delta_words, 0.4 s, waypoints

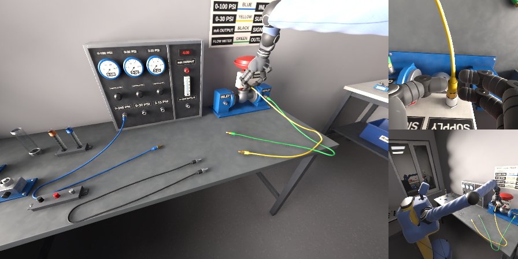R 332 317 856, -7 98 21, -95 -1 -30, 16, tips 0 -20 158, 15 18 159, -15 19 159. Base. Head -3 36. Camera 522, 0 59 81, 100 0 0

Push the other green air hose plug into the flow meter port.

R right 1 up 1 near 1 tipaway 0 open 10t500495501i500506501m500505501 B500500500 E501500
